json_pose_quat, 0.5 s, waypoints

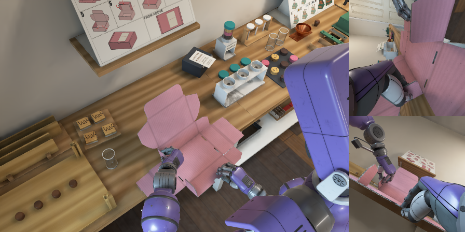R 316 -18 12, 79 20 -57, 58 5 81, 1, tips 15 36 123, 21 50 124, 9 54 125, -12 53 122. L 489 126 51, 75 2 -66, -2 100 1, 0, tips 15 -35 124, 21 -47 124, 3 -47 125, -12 -47 121. Base. Camera 25 455 1121, 46 -36 -81, -60 -80 2
{"right": {"position": [0.316, -0.018, 0.012], "rotation": [0.267, 0.579, 0.672, 0.376], "gripper": 0.001, "thumb": [0.015, 0.036, 0.123], "index": [0.021, 0.050, 0.124], "middle": [0.009, 0.054, 0.125], "ring": [-0.012, 0.053, 0.122]}, "left": {"position": [0.489, 0.126, 0.051], "rotation": [0.410, -0.006, 0.912, 0.006], "gripper": 0.000, "thumb": [0.015, -0.035, 0.124], "index": [0.021, -0.047, 0.124], "middle": [0.003, -0.047, 0.125], "ring": [-0.012, -0.047, 0.121]}, "base": [0.000, 0.000, 0.000]}

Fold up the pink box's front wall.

{"right": {"position": [0.330, -0.016, 0.035], "rotation": [0.171, 0.637, 0.700, 0.272], "gripper": 0.000, "thumb": [0.020, 0.071, 0.105], "index": [0.019, 0.031, 0.113], "middle": [0.005, 0.040, 0.117], "ring": [-0.012, 0.045, 0.118]}, "left": {"position": [0.496, 0.124, 0.047], "rotation": [0.409, 0.007, 0.912, -0.001], "thumb": [0.019, -0.073, 0.104], "index": [0.018, -0.024, 0.112], "middle": [0.005, -0.036, 0.118], "ring": [-0.011, -0.043, 0.119]}}
